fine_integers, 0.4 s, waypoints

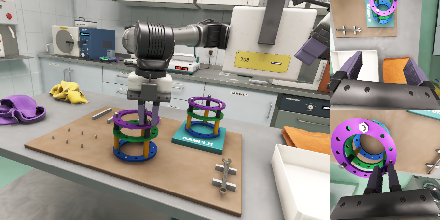R 636 -265 129, 0 0 -100, -36 93 0, 17. L 435 64 295, -7 -45 -89, -98 19 -1, 94. Camera 1055 -87 317, -89 -29 -34, -34 94 8
63609,-26477,12916,-5825,30855,-33,1729,43492,6444,29546,17561,-21272,4348,9400

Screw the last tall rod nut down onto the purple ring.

63505,-26464,12914,-5817,30858,-33,1128,43490,6443,29547,17561,-21272,4348,9400
